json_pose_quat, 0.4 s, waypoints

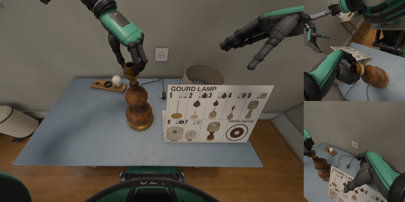R 422 -240 400, -11 57 -82, 99 17 -1, 96, tips 15 -12 123, 21 106 124, 4 106 125, -13 107 122, -28 104 102. L 420 70 355, 0 0 -100, 49 87 0, 31, tips 16 -24 124, 24 -69 125, 6 -71 125, -10 -42 56, -22 -42 51. Base. Head 0 45. Camera 142 0 549, 60 0 -80, 0 -100 0
{"right": {"position": [0.422, -0.240, 0.400], "rotation": [0.235, -0.616, -0.727, -0.191], "gripper": 0.096, "thumb": [0.015, -0.012, 0.123], "index": [0.021, 0.106, 0.124], "middle": [0.004, 0.106, 0.125], "ring": [-0.013, 0.107, 0.122], "little": [-0.028, 0.104, 0.102]}, "left": {"position": [0.420, 0.070, 0.355], "rotation": [0.002, -0.255, -0.967, 0.000], "gripper": 0.031, "thumb": [0.016, -0.024, 0.124], "index": [0.024, -0.069, 0.125], "middle": [0.006, -0.071, 0.125], "ring": [-0.010, -0.042, 0.056], "little": [-0.022, -0.042, 0.051]}, "base": [0.000, 0.000, 0.000], "head": [0.001, 0.785]}

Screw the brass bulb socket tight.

{"right": {"position": [0.422, -0.241, 0.400]}, "left": {"position": [0.420, 0.069, 0.356], "rotation": [0.005, -0.369, -0.929, -0.003], "gripper": 0.016, "thumb": [0.015, -0.036, 0.121], "index": [0.023, -0.065, 0.124], "middle": [0.006, -0.065, 0.123], "ring": [-0.011, -0.043, 0.056], "little": [-0.021, -0.042, 0.051]}}
